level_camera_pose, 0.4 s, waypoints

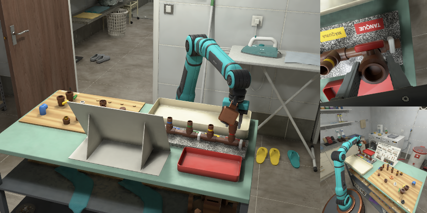R 344 818 1426, 0 100 0, 95 0 -31, 43. Base. Camera 1811, 1 46 89, 100 -2 0
R586705607500600500595500469043 B500500500

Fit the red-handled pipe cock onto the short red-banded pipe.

R586704607499600500596500470059
